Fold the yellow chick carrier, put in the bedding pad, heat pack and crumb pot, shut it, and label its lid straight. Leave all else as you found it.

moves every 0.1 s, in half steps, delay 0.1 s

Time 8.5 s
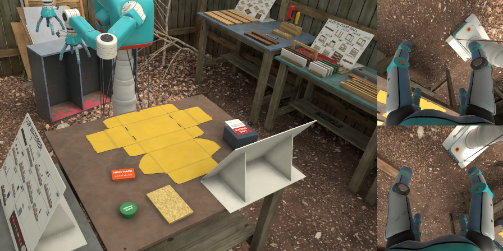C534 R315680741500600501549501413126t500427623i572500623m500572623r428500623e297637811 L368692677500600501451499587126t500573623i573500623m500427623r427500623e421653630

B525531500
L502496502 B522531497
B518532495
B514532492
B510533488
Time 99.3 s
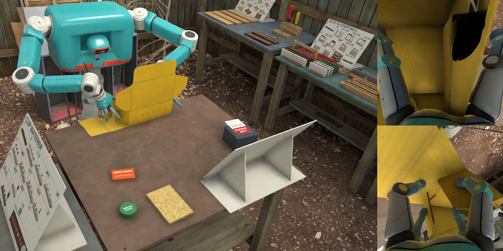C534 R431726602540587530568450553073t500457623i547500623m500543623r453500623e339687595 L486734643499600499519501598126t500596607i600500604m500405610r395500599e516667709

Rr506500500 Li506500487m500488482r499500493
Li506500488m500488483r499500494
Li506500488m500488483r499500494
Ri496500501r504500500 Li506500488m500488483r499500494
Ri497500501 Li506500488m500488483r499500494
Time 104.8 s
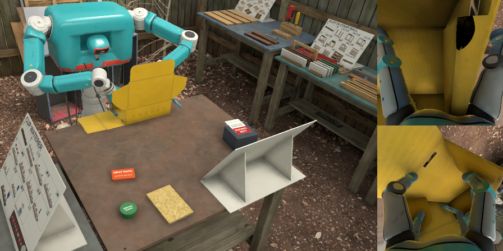C534 R443724616549582530568442545108t500439623i560500623m500560623r440500623e346691599 L485734643499600500524501597126t500596607i600500605m500404609r395500599e516667708

Rr498500500 Li507500487m500489484r499500494
Li507500487m500489483r499500494
Li507500487m500489483r499500494
Li507500487m500489483r499500494
Li507500487m500490484r499500494
Li507500487m500490484r499500494
Li507500487m500489483r499500494
Li507500487m500489483r499500494
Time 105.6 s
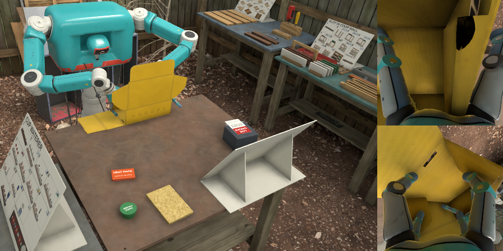C534 R443724616549582530568442545108t500439623i561500623m500560623r439500623e346691599 L485734643499600500524501597126t500596607i600500605m500404609r395500599e516667708

Li507500487m500489483r499500494
Ri509500497 Li507500486m500490483r499500494
Li507500486m500490483r499500494
Li507500486m500490483r499500494
Rr498500499 Li507500487m500489483r499500494
Li507500487m500489483r499500494
Li507500486m500489483r499500494
Li507500486m500490483r499500494
Li507500486m500490483r499500494
Li507500486m500489483r499500494
L502520502500492498500i507500486m500489483r499500494
R498498504 L502520502500496498500i507500486m500489483r499500494
R484478493r499500500 L502520502500498496500i507500487m500489483r499500494
R469456478500498502500 L500520502500498496500t500497503i507500491m500490488r495500493
R462446469500496500500 L500520504t500489509i494500504m500503500r498500498
R458450465500496500500t500502500i498500500m500499500r501500500 Li493500505m500504501r499500499
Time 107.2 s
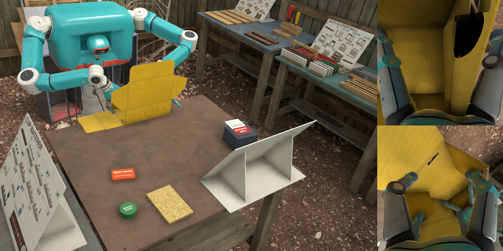C534 R439718614548582531568443545108t500439623i566500622m500560623r439500623e343689597 L485734643499600499526501597126t500595608i600500605m500405609r395500600e516667708

R448454461t500505501i490500503m500493501r507500501 Lt500493505i494500505m500507504r499500499
R439460456t500511501i479500503m500483501r517500501 L500518504t500492505i499500500m500512508
R429466451t500521500i466500501m500469499r531500499 Lt500485508i501500497m500512508
R429472451t500498500i498500500m500499500r501500500 Li514500486m500512508
R454482469t500492499i509500499m500512499r488500499 Lt500490504m500512507
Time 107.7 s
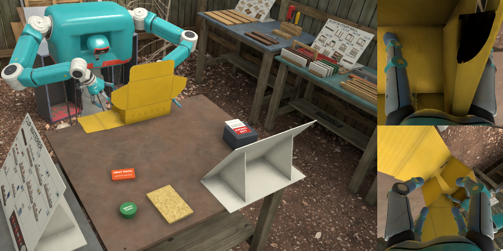C534 R422707602548582531568443546071t500455624i542500624m500540624r460500624e330683592 L485734643501600499524501597126t500576621i591500613m500418617r396500601e516667708

Lm500512505
Lt500496501m500512503
Lt500494500m500511501
Rm500502500 Lt500490500m500512500
Lt500491500m500511500
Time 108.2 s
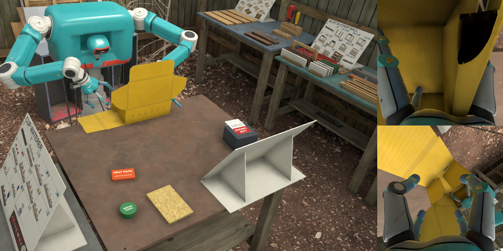C534 R419705600548582532568443546098t500444623i556500623m500555623r444500623e324681592 L485734643501600499524501597120t500567624i602500602m500434623r396500600e516667708

Lt500492500m500511500
Lt500494500m500511500
Lt500495500m500511500
Lt500494500m500511500
Lt500493500m500505500
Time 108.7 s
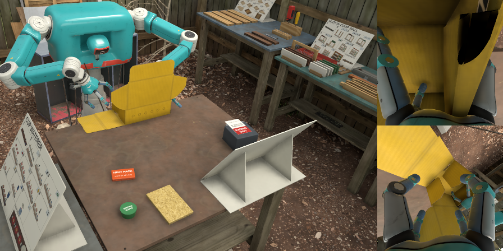C534 R419706600548582532568443546100t500444623i556500623m500557623r443500623e324681592 L485734643501600498524501597090t500553624i603500602m500451623r396500600e516667708

Lt500492500m500505500
Lt500492500m500505500
Lt500499500i495500506m500511499r506500507
Lt500489498i484500514m500527494r517500515
Lt500477494i470500521m500540485r530500522
